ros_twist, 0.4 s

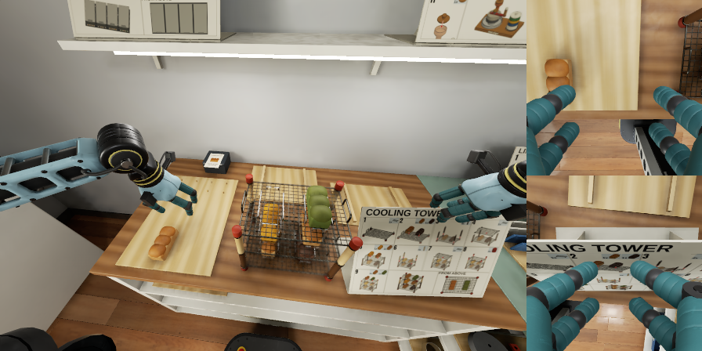R 424 -410 1163, 24 2 -97, 9 -100 0, 26, tips 18 -21 131, 19 21 131, -19 21 131, -19 -22 131. L 402 276 1121, 18 -2 -98, -1 -100 1, 64, tips 18 40 131, 19 -40 131, -19 -40 131, -19 40 131. Base. Head 6 44. Camera 134 8 1518, 72 8 -69, 10 -99 0

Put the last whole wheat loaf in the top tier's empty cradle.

right_twist: {linear: {x: 0.000, y: 0.000, z: 0.000}, angular: {x: 0.00, y: 0.00, z: 0.00}}
right_gripper: {position: 0.026}
right_thumb: {thumb_x: 0.000, thumb_y: 0.000, thumb_z: 0.000}
right_index: {index_x: 0.000, index_y: 0.000, index_z: 0.000}
right_middle: {middle_x: 0.000, middle_y: 0.000, middle_z: 0.000}
right_ring: {ring_x: 0.000, ring_y: 0.000, ring_z: 0.000}
left_twist: {linear: {x: -0.021, y: 0.211, z: -0.097}, angular: {x: 0.01, y: 0.08, z: -0.01}}
left_gripper: {position: 0.064}
left_thumb: {thumb_x: 0.000, thumb_y: 0.000, thumb_z: 0.000}
left_index: {index_x: 0.000, index_y: 0.000, index_z: 0.000}
left_middle: {middle_x: 0.000, middle_y: 0.000, middle_z: 0.000}
left_ring: {ring_x: 0.000, ring_y: 0.000, ring_z: 0.000}
cmd_vel: {linear: {x: 0.000, y: 0.000}, angular: {z: 0.000}}
head: {pan: 0.00, tilt: 0.00}
